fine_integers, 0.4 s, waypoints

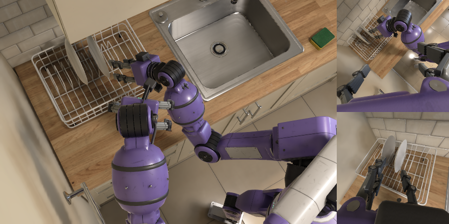R 670 -342 1178, 76 -20 -62, -47 -82 -31, 50. L 525 -118 1435, 7 -43 -90, -99 -14 -1, 128. Camera 411 237 2473, 4 -33 -94, -96 -27 6
66972,-34233,117783,-26148,9069,-13391,5024,52494,-11780,143491,21253,-18452,4922,12800

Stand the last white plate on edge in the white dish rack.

done
